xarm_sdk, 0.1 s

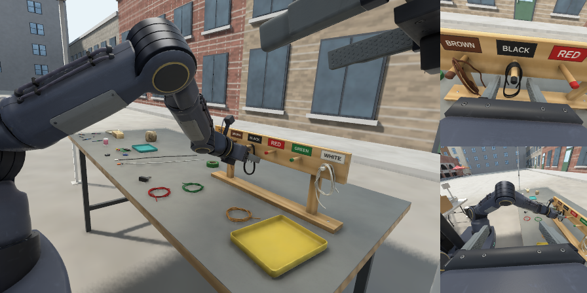R 389 -164 1199, -11 97 -24, 99 11 -1, 110. L 721 270 940, 92 10 -38, 11 -99 0, 56. Camera 186 -308 1152, 56 80 -22, 82 -57 5
right.set_servo_cartesian([389.2, -163.7, 1198.8, -176.8, -76.4, 93.1])
right.set_gripper_position(850)
left.set_servo_cartesian([720.8, 269.9, 940.3, 179.9, -67.7, 6.4])
left.set_gripper_position(436)

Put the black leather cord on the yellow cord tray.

right.set_servo_cartesian([389.2, -163.6, 1198.8, -177.0, -76.3, 93.4])
left.set_servo_cartesian([724.3, 269.9, 939.7, 179.7, -67.7, 6.4])
